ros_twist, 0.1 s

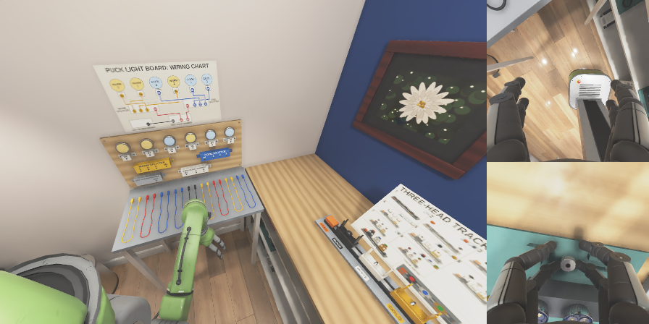R 76 -610 26, 0 0 -100, 74 67 0, 33, tips 18 -25 147, 18 25 147, -18 19 148, -18 -19 147. L 390 243 78, 0 0 -100, 0 -100 0, 126, tips 18 74 147, 18 -74 147, -18 -74 147, -18 74 147. Base. Camera 115 17 791, 77 17 -62, 22 -98 0

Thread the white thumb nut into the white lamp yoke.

right_twist: {linear: {x: -0.005, y: 0.001, z: 0.113}, angular: {x: 0.00, y: 0.00, z: 0.00}}
right_gripper: {position: 0.033}
right_thumb: {thumb_x: 0.000, thumb_y: 0.000, thumb_z: 0.000}
right_index: {index_x: 0.000, index_y: 0.000, index_z: 0.000}
right_middle: {middle_x: 0.000, middle_y: 0.000, middle_z: 0.000}
right_ring: {ring_x: 0.000, ring_y: 0.000, ring_z: 0.000}
left_twist: {linear: {x: 0.000, y: 0.000, z: 0.000}, angular: {x: 0.00, y: 0.00, z: 0.00}}
left_gripper: {position: 0.126}
left_thumb: {thumb_x: 0.000, thumb_y: 0.000, thumb_z: 0.000}
left_index: {index_x: 0.000, index_y: 0.000, index_z: 0.000}
left_middle: {middle_x: 0.000, middle_y: 0.000, middle_z: 0.000}
left_ring: {ring_x: 0.000, ring_y: 0.000, ring_z: 0.000}
cmd_vel: {linear: {x: 0.000, y: 0.000}, angular: {z: 0.00}}
